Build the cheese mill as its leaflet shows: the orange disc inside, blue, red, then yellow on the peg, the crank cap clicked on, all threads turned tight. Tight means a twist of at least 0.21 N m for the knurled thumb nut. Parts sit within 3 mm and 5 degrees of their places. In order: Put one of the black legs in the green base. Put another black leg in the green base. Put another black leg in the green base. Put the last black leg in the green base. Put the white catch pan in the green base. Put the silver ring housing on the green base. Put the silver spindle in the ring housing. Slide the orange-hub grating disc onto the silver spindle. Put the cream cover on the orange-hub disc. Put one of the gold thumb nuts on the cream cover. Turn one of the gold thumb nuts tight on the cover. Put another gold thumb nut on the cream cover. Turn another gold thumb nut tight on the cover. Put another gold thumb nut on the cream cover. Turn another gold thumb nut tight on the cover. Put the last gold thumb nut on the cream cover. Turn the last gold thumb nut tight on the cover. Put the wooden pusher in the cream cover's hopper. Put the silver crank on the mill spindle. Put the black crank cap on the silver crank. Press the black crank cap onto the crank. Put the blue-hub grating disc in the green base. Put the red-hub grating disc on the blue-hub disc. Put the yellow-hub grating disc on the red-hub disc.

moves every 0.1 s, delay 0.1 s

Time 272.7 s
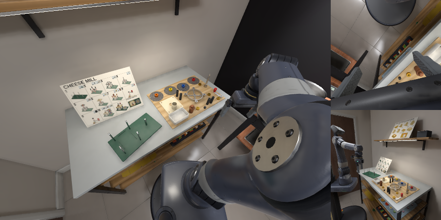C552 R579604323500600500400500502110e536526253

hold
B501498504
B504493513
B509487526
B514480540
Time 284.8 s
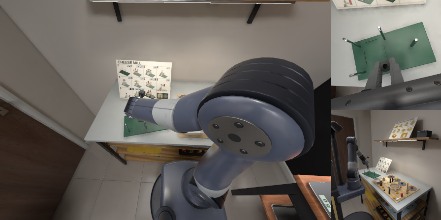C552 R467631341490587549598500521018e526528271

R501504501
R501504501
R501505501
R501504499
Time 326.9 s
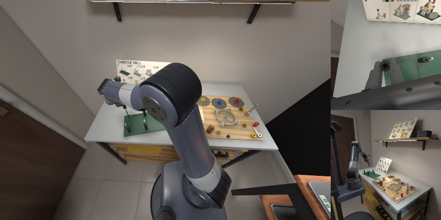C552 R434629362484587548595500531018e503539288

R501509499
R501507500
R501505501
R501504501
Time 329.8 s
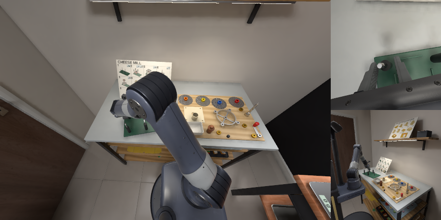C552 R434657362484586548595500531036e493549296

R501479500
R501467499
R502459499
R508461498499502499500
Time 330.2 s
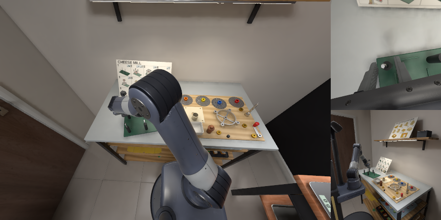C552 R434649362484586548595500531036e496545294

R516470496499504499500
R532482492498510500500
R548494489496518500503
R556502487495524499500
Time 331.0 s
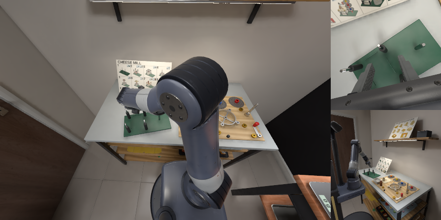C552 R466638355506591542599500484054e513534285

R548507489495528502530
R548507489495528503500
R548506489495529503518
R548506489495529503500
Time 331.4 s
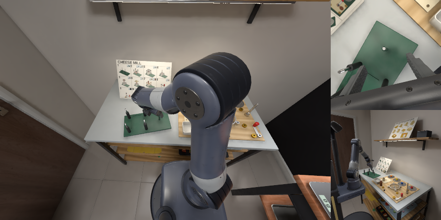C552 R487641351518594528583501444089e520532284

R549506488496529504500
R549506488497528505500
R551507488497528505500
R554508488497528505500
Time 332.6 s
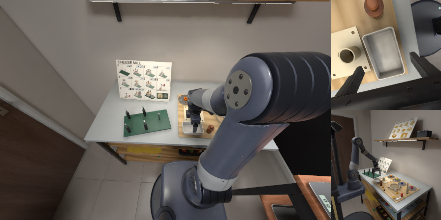C552 R543649339514599500497500400098e539529281

hold
R503506502
R505513503500499500500
R505520501
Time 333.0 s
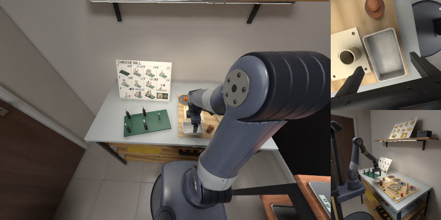C552 R544652339514599500498500400098e539529284

R502524500500499500500
R501523500
R500519500
R500514500
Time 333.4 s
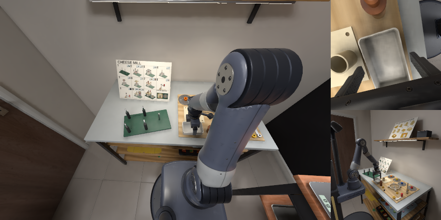C552 R545662339514599500499500400098e539533293

R500509500
R501504499
R501501499
hold
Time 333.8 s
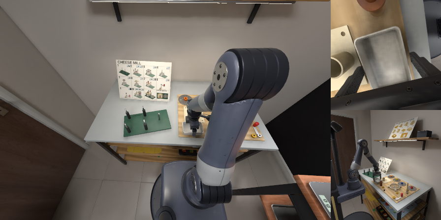C552 R545664339514599500499500400098e539534296

hold
R500500499500500500480
hold
hold
hold
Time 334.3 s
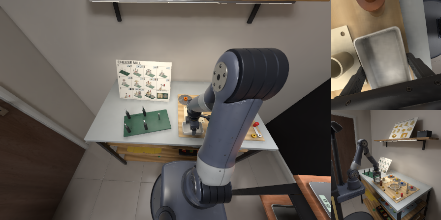C552 R545664339514599500499500400082e539534296

R501499500500500500495
hold
R500497500
R500493499
R500488499
R501483499
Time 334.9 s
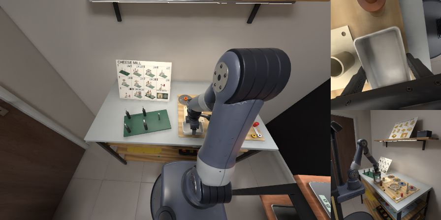C552 R545663339514599500499500400081e539533294

R501482499
R500486500
R500492500
hold
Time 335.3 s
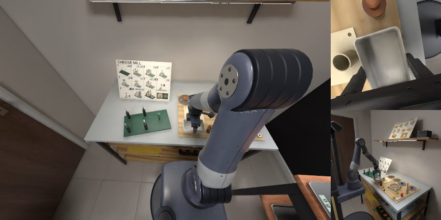C552 R545656339514599500499500400081e539531288

hold
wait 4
R500500500
hold
hold
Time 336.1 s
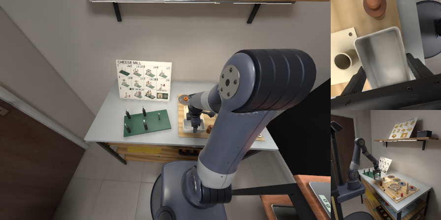C552 R545656339514599500499500400081e539531288

hold
R492496501501497500500
R481492502501493500500
R469487503500487500500
R460484505500481500500
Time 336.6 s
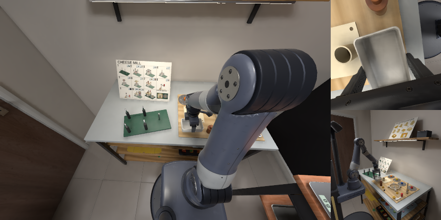C552 R539653340514599502507501400081e536530285

R454482506500476500500
R453482506500474501500
R454482505500473501500
R458483505500473500500
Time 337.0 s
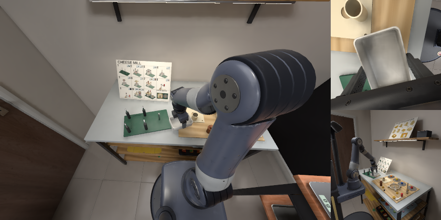C552 R521647342514599506538501407081e533529282

R459483506500473500500
R460484505499474501500
R460484505499473501500
R460484506500473501500
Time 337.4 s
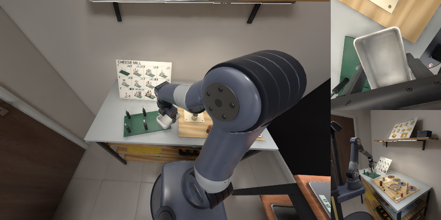C552 R503639344510599510572500430081e529529280

R460484505500473501500
R460484505500473500500
R459483505500473500500
R456482506500473501500
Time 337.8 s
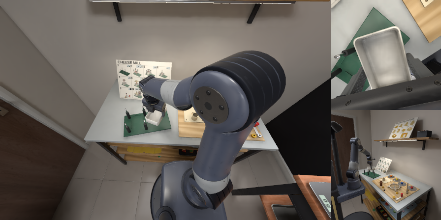C552 R484633347505599513594500466081e525530281

R454482506500474501500
R451482506500475501500
R454487506500479501500
R462496505500484500500
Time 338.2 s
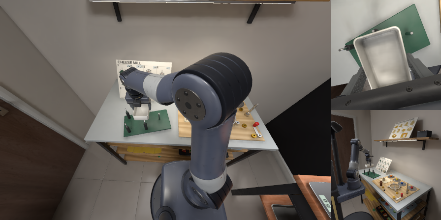C552 R463625349499599514600500506081e517533284

R476510503500491500500
R487521502
R496522501
R500517500
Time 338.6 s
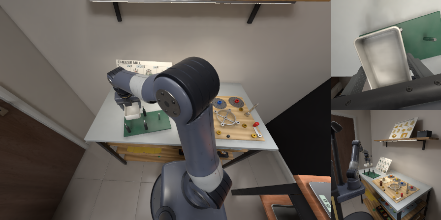C552 R451628351497599513598500521081e510537289

R502510499
hold
hold
hold
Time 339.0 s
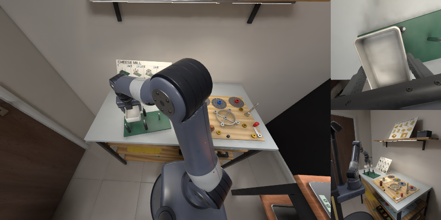C552 R451633351497599513598500521081e508538291

hold
hold
hold
R502498499
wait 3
R500508500501500501500
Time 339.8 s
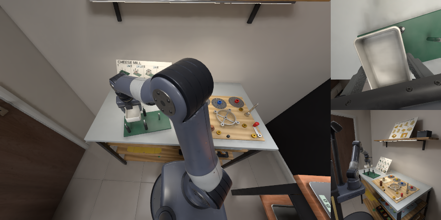C552 R451633350497599513598500521081e508538290

R500517500
R501523500
R501527500500500501500
R501529500
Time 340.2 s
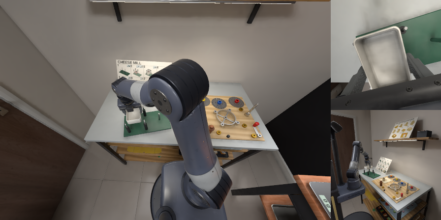C552 R451640351496599514598501521081e507539292

R501529500
R501529499
R501529499
R501523500
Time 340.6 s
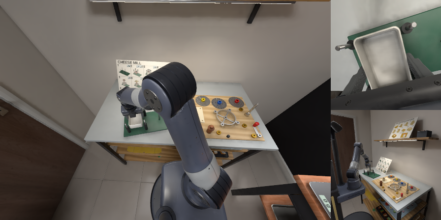C552 R451653351496599514598501521081e502543297

R501518499
R501512499
R501508499
R501503500
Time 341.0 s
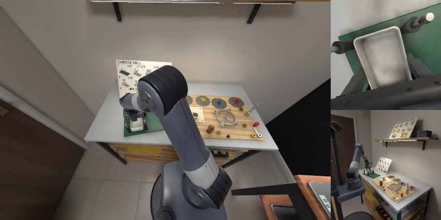C552 R451662351495599514598501521081e499547300

hold
hold
R501500499500500500516
hold
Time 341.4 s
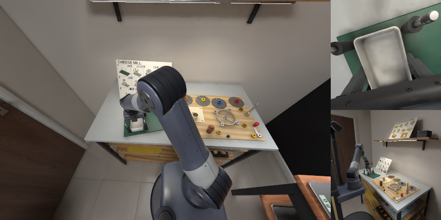C552 R451663351496599514598501521082e499547300

hold
hold
R501494500
R501485500
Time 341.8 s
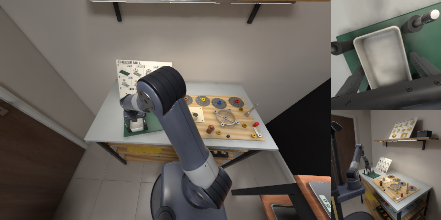C552 R451663351496599514598501521098e499547300

R501474499
R502463499
R509461500501501500500
R521467500501504500500
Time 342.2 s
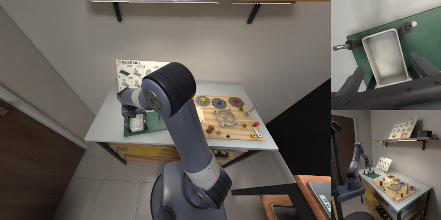C552 R452651351496599514598501521098e503543296

R535476500501509500500
R547486501502514500500
R555495502503518500500
R561502502503522500500
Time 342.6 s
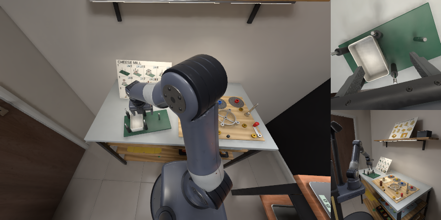C552 R468642352498598518600501504098e513536290

R562505501503524499497
R563506501504526499500
R562506502504527498492
R561506502504528497500
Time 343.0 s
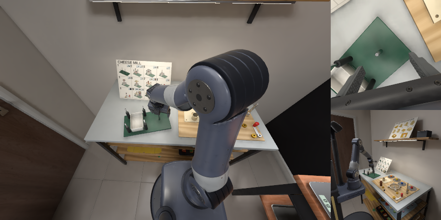C552 R496644353506597522594502467090e524531286

R559506502504528497491
R558506501504528497500
R557506501503529496491
R556505502502529496500
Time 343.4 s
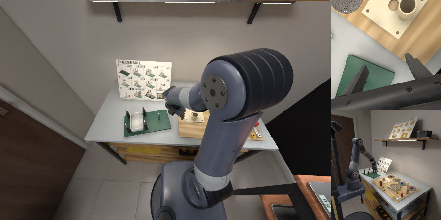C552 R521647354519596522572502431075e530530285

R555506502502528495495
R556506502502528495500
R557506502502529495500
R558506502501529495500
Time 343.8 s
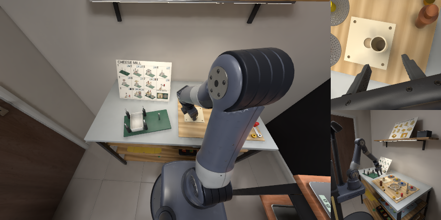C552 R545650355532594513536501407066e535531290

R557505502500528495500
R560506502500529495500
R560506502500528495500
R562506503499527495500
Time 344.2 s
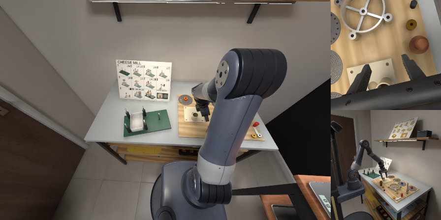C552 R571652356541591497493500400066e542535299

R562506503499526495500
R562507502499524495500
R557506502499521496500
R553506502498518497500
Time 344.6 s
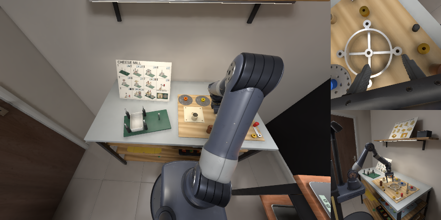C552 R597655357542588480457500410066e554543310

R544505501499514498500
R531503501499509499500
R517501500500504499500
R507500500500501499500
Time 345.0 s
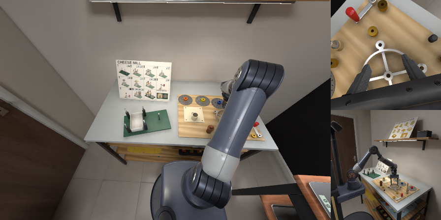C552 R614657358539587470440500420066e565551316

hold
hold
hold
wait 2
R498500500
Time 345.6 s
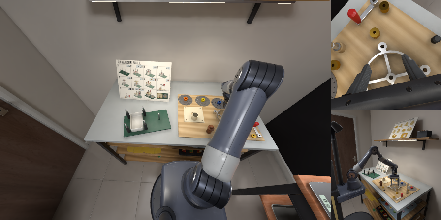C552 R615657358540587470441500420066e566551316

hold
hold
hold
R500507500500500500460
R499515501500500500460
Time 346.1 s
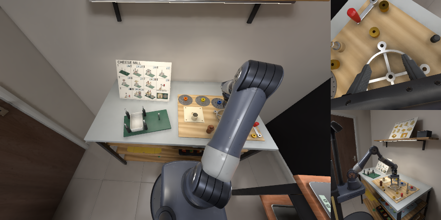C552 R614657358540587470441500420066e565551317

R499519502500500499460
R500519500500500499464
R500516499500500500500
R500510499
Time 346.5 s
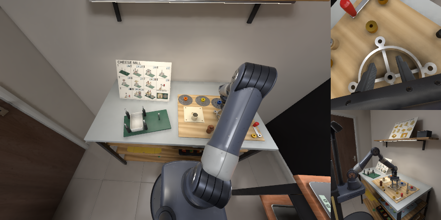C552 R614666359541586470441500420034e567556321

R500505500
hold
hold
R500499499
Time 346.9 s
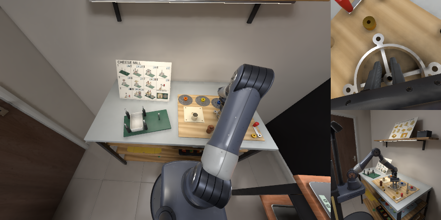C552 R614668359540586470440500420021e567557322

hold
hold
R500499499500500500479
hold
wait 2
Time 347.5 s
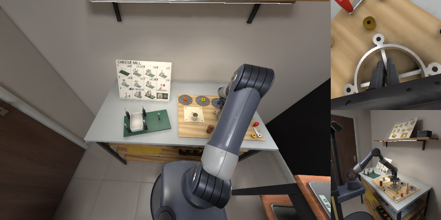C552 R614668359540586470440500420008e567557322

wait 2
R500497499
R500493499
R500487499
R500482499
